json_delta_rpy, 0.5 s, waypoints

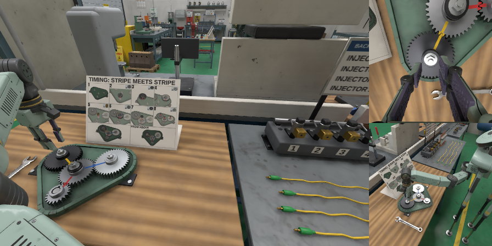R 550 569 112, 0 0 -100, -100 0 0, 32. Base. Camera 242 19 485, 80 18 -57, 22 -98 0

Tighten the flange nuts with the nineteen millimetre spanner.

{"arm": {"position": {"x": -0.2, "y": -0.1, "z": -0.4}, "rotation": {"roll": 0.0, "pitch": 0.0, "yaw": 0.1}}, "base": {"forward": -1.5, "left": 13.5, "turn_left": 0.8}}
